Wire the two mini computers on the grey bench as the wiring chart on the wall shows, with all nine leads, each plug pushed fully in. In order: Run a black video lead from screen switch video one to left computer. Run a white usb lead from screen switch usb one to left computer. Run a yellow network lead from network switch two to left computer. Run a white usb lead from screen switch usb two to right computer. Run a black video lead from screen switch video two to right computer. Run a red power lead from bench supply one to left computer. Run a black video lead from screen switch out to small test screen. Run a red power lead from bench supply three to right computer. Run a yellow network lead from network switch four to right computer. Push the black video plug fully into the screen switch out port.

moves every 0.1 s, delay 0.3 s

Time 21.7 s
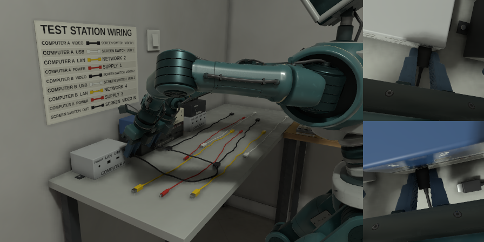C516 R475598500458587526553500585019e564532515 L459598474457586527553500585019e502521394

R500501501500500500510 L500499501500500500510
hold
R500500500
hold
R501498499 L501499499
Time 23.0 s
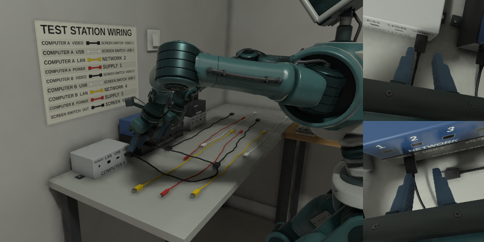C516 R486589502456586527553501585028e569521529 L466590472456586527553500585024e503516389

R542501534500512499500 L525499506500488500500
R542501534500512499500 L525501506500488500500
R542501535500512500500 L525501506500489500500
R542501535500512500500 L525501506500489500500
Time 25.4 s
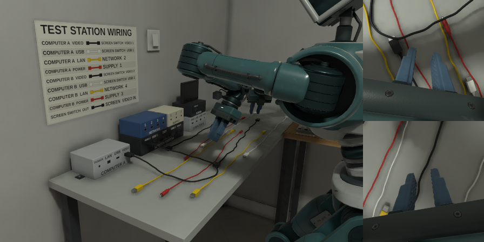C516 R597589590498587550600501503024e672527569 L534588487455586477454500589024e514518443

R540500533501512500500 L525500506500489500500
R540500533500512499500 L525500506501489500500
R541501533500512499500 L524502507501488500500
R541501533500512500500 L524503507500488500500
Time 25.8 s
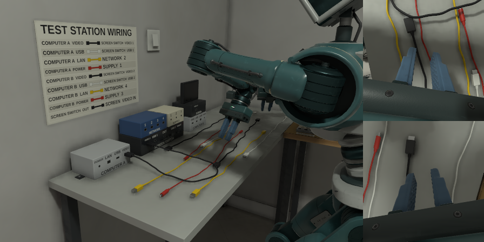C516 R615589605507587549599501485024e685533561 L545589490460586469439500579024e521516452

R540501533501511500500 L524504508500489500500
R539502533501511500500e504504496 L523506509500489500500
R538508533500509500500e501502499 L522511510500490500500
R534514531500505500500e498500502 L519514511500492500500
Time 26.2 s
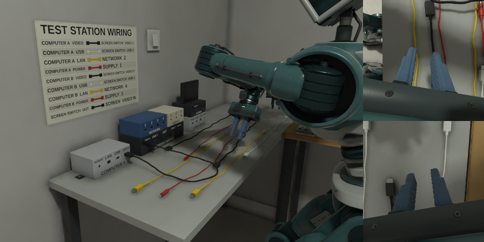C516 R634589619516587547594500467024e690535557 L556589492466586463426500567024e527519459

R523517524501502499500e497498503 L513514509
R512516515e496500503 L507512507
R505510506500500500500e497499503 L503507504
Re499499501 L501503502501500500500
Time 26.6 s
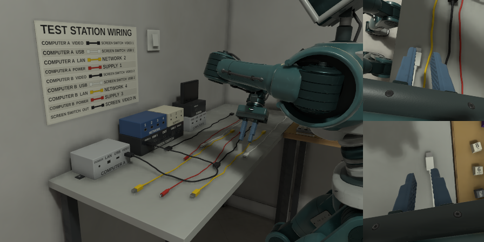C516 R650593634522587544589500455024e691536556 L566594497472586458417500555024e534524465

hold
R499499500
R500501500500501500500 L500501499
R500507499500504500500 L499506496
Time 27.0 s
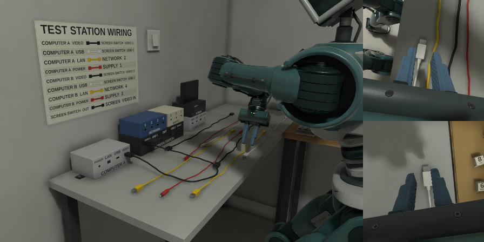C516 R654597638523587544589500455024e690535557 L568597499473586458416500554024e537527467

R500513498500506499500 L499511493500499499500
R500515498500506499500 L499514494
R500514499501505500500 L499516496499499500500
R500512499 L500513498
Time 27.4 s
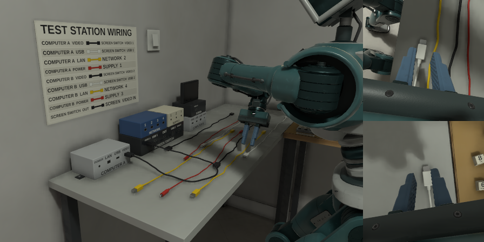C516 R654598637524587544588500452024e689535558 L567598498473587458416500554024e536527466

R500509499 L500509500
R500507500 L500504500
R500507500 L501501499
R500505500 L501502500
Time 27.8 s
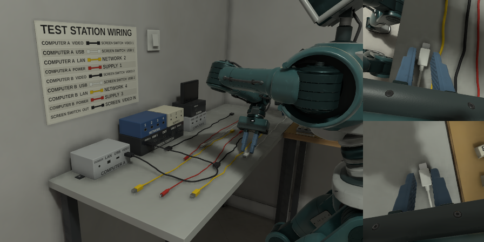C516 R654605637527586543584500446024e686534560 L567605496474586457415501553024e536531466

L500503500
L500504500
L501504500
hold
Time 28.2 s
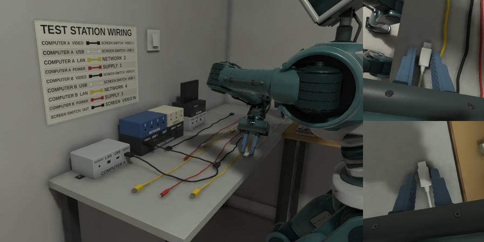C516 R654607637527586543584500446024e685533560 L567606496474586457415500553024e536532466

hold
R500500500499500500476 L500502500501500500476
hold
hold
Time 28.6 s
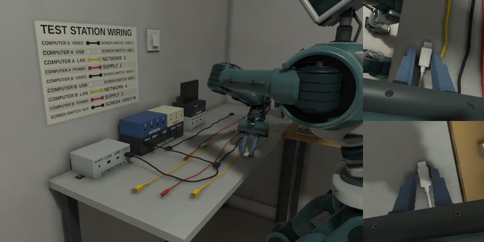C516 R654607637527586543584500446024e685533560 L567607496473586457415500553024e537532466

hold
L499502501500500500500
hold
hold
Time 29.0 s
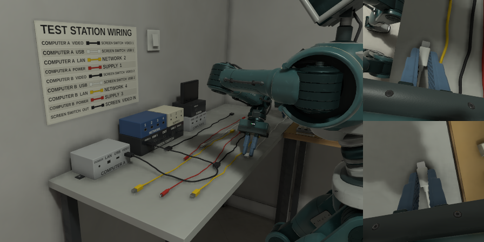C516 R654607637527587542584500446015e685533561 L568607496473587458415500553015e536532466

R499488499 L499493501
R496475496 L499483502
R492463489 L499473500
R487457483 L498467499
R481460476500497500500 L494465496500503500500
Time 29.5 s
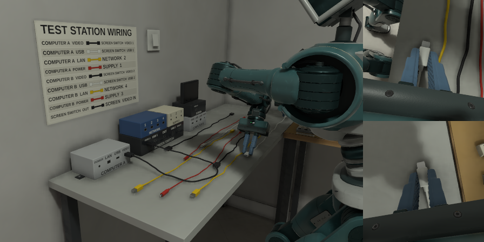C516 R653604636527587542584500446015e686534560 L567605496473587458415500553015e536531466

R476467470500493500500 L490466492499507500500
R472474465500490499500 L486469489499510500500e489474488
R469480462500489499500 L483472486500511500500e490465485
R468483461500489500500 L481475483500511500500e489464481
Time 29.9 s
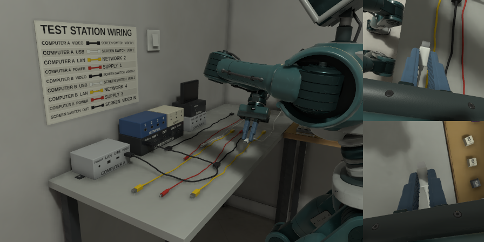C516 R646586627525587543586500449015e690535556 L566590495472587459417500556015e533523464

R468485461499489500500 L480477481499511500500e490466479
R467485461499489500500 L479478481499511500500e488471476
R467485460499489500500 L478479480499511500500e488472473
R467484460499488500500 L477481480500511500500e491471471
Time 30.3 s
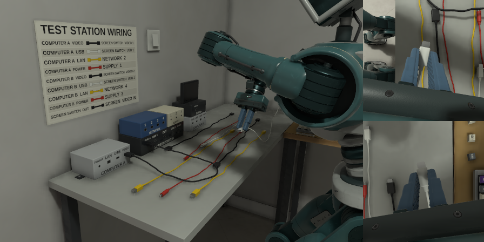C516 R635578613519586547593500462015e692535555 L559580489466587464427500568015e528509457

R467484460500488500500 L477481480500511500500e490476469
R467485460500489500500 L478480480499511500500
R468485461499489500500 L478480480499511500500
R467485460499489500500 L478480480500511500500
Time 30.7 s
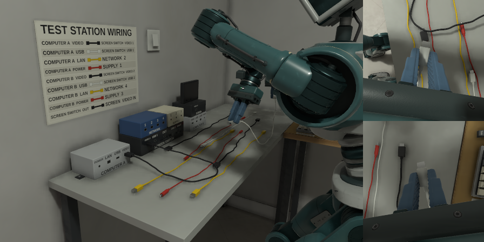C516 R619570593510586550598500482015e688533558 L548569480459587471442500581015e524496445

R467484460499489500500 L478481480500511500500
R467484461499488500500 L478481480500511500500
R468484461499488500500e459476514 L478481481499510500500
R468484460500489500500e454470511 L478481480499510500500
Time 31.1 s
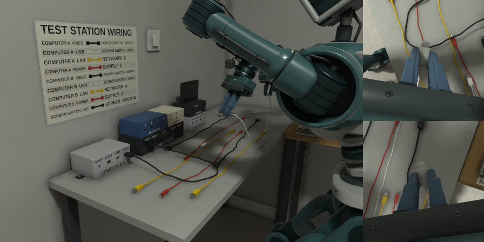C516 R604563576501586551600500498015e677528566 L538560471455587479457500590015e517490430

R467484461500489500500 L478481480500511500500
R467485460499489500500 L478481481500511500500
R467484460499488501500 L477482481500511500500
R467484461499488501500e455466490 L475484482500511500500
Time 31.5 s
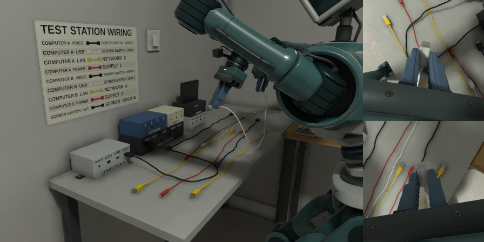C516 R590555558492586550599499516015e659517572 L528552462452587486472500596015e513488411

R468484461500489500500e457464486 L473487483500511500500
R468484461500489500500e456471483 L469492486500511500500
R467484461499488500500e458478482 L467498489500511500500
R465486462499488500500e459482480 L467504493499511500500
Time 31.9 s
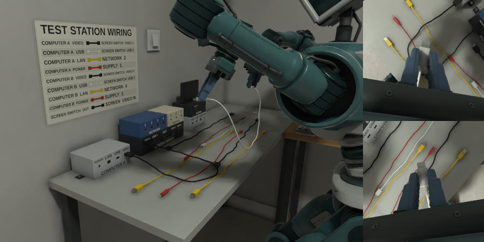C516 R575548541483586548594500533015e637504571 L517544454450587495489500599015e512491391

R463490463500488500500e460486478 L467509497500511500500
R460497467500489501500 L467514500500511500500
R456503471500489501500 L468516502500512501500
R454510476499488500500 L470517504501512501500
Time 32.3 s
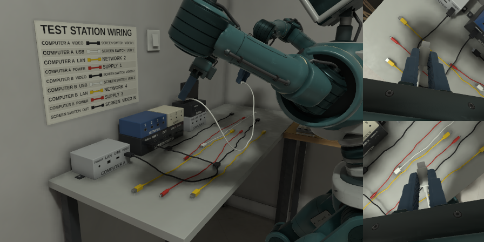C516 R562542525477587544588499547015e617492563 L504543449450587502504500600015e512498376

R453516481499488500500 L471519504501511500500
R452520486500488501500 L471520504500511500500
R453523488500488501500 L471520505500512500500
R453524489500488501500 L472521506500512500500
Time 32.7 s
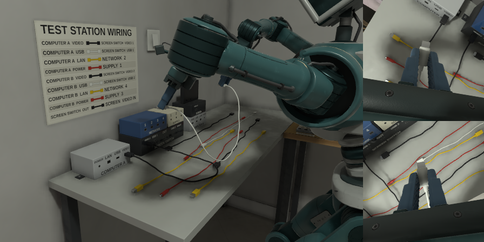C516 R540544511469587539577499564015e600492554 L488551450451587512524500597015e511507369

R453524491500489501500 L473523506500511500500
R454527493500489501500 L475525506501511500500
R456530494500489501500 L477525507501511500500
R460534498500492501500 L479526507500507500500
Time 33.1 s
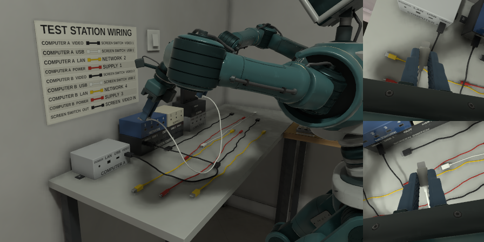C516 R519554505462587533565499576015e587499547 L475561453455587520541500591015e511513367

R463537503500496500500 L480528508500504501500
R468541508500498500500 L482529509
R472542511500499501500 L484529509
R480534511 L488523508
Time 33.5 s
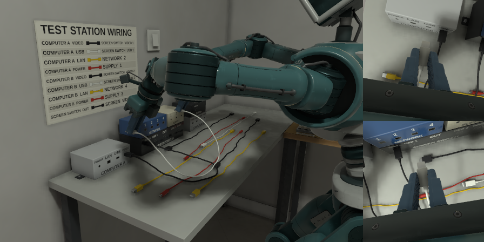C516 R502566503458587528555500584015e578509541 L466571455458587526552500586015e509518369

R488524508 L492515505e496502510
R495513506 L497507502
hold
hold
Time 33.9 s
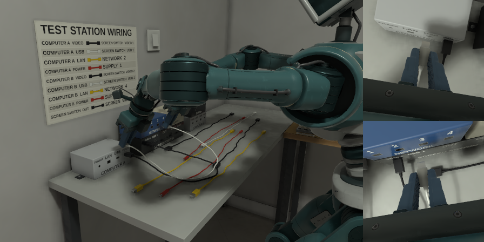C516 R489583507458587527553500585015e572520536 L458584459457587526553500585015e506522374

hold
R499510498 L501510502
R497520495 L503520504501501500500
R495525495 L503525505
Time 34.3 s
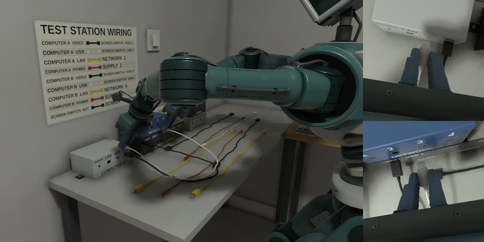C516 R489585508457586527553500585015e572522535 L458585460457586526553500585015e506522376

R495522497 L502523505501500501500
R495517499 L499517505
R494511502 L496511505
R493505504 L494505504
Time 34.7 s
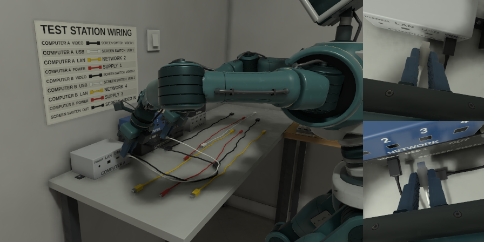C516 R487594506458586527553500585015e570526533 L459593461457586528554500584015e505525377

R493502504 L493501504
R494500504 L493500505
R494500504 L493500505
R493500505 L493499504
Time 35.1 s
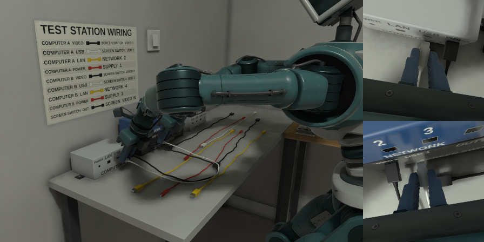C516 R485598507457586527553500585015e569530531 L457598463457586528553500585015e504527380

R492499506 L491499505
R490499507 L489498506
R489499508 L488498507
R490499507
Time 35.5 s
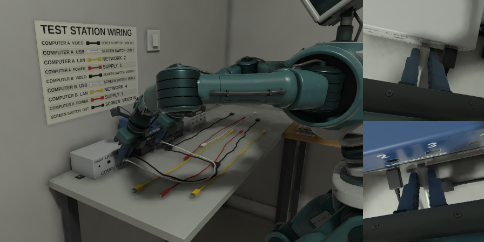C516 R482598508458587526553500585015e569531529 L455598465457586527553500585015e503527383

R493499505
R497500502 L496499502
R502500500 L501500499
R502501500 L502500499
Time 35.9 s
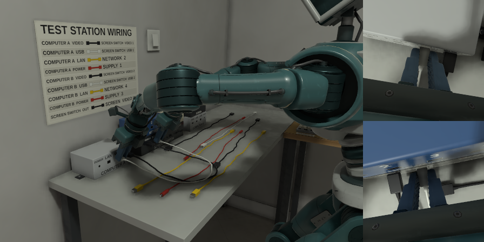C516 R481598509459587526553500585015e568532527 L454598466458587526553500585015e503528385

R502500500
hold
hold
hold
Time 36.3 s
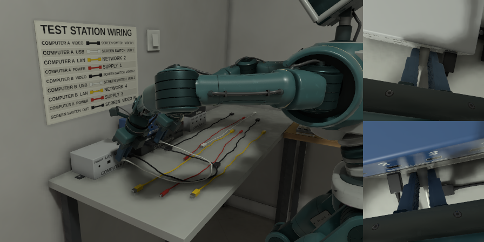C516 R481598509457586527553500585015e568531529 L454598466457586528553500585015e503528383

R502500500500500499510 L501499499500501500510
L501499499500501500509
hold
R500500500500500500500 L500500500
R501499499 L501499499
R506490498 L505492496
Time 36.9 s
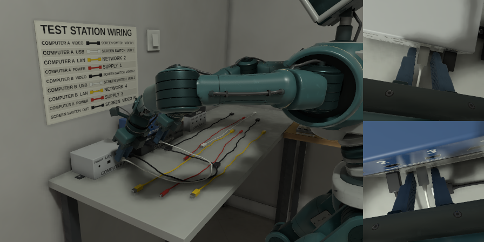C516 R482598509457586527553500585025e569531529 L454597465457586528554499584024e503528383

R513480498 L509484492500498500500
R524477503500503500500 L510484492500493500500
R532480509500506500497 L509489492500487500500e501492498
R532487516500511500500 L509492492500484500500
